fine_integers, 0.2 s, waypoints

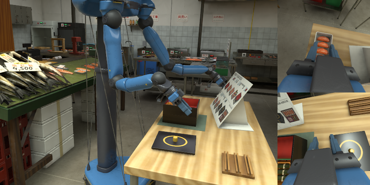R 579 -260 952, 69 19 -69, 26 -97 0, 42. L 677 510 909, 73 13 -67, 18 -98 0, 42. Base. Camera 894 -1407 1345, -45 86 -25, 88 47 2
57939,-26039,95250,-27736,-3648,-11774,4198,67708,50984,90899,-27979,-2518,-12426,4170,0,0,0

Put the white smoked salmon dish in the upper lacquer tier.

58236,-26643,94719,-27788,-3613,-11791,4198,67669,50995,90835,-27969,-2515,-12425,4170,1,19,-6
